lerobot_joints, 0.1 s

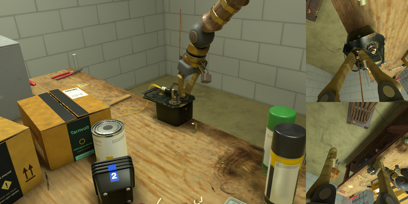R joints 130 10 80 97 128 84 -99, 363 21 379, 0 0 -100, 0 100 0, 100. L joints 117 37 28 91 -64 -26 1, 562 291 104, 30 -18 -94, 51 86 0, 9. Torso joints 458. Camera 322 1119 468, 36 -83 -42, -93 -37 -6
{"right_j1.pos": 130.1, "right_j2.pos": 10.5, "right_j3.pos": 79.6, "right_j4.pos": 97.5, "right_j5.pos": 128.0, "right_j6.pos": 84.0, "right_j7.pos": -98.8, "right_grip.pos": 100, "left_j1.pos": 116.5, "left_j2.pos": 37.4, "left_j3.pos": 27.8, "left_j4.pos": 91.0, "left_j5.pos": -63.6, "left_j6.pos": -26.3, "left_j7.pos": 1.0, "left_grip.pos": 9, "t1.pos": 458.3}

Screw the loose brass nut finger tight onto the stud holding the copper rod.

{"right_j1.pos": 130.0, "right_j2.pos": 10.4, "right_j3.pos": 79.6, "right_j4.pos": 97.4, "right_j5.pos": 128.0, "right_j6.pos": 84.0, "right_j7.pos": -98.8, "right_grip.pos": 100, "left_j1.pos": 116.3, "left_j2.pos": 37.5, "left_j3.pos": 27.7, "left_j4.pos": 90.9, "left_j5.pos": -63.7, "left_j6.pos": -26.1, "left_j7.pos": 0.9, "left_grip.pos": 9, "t1.pos": 458.2}
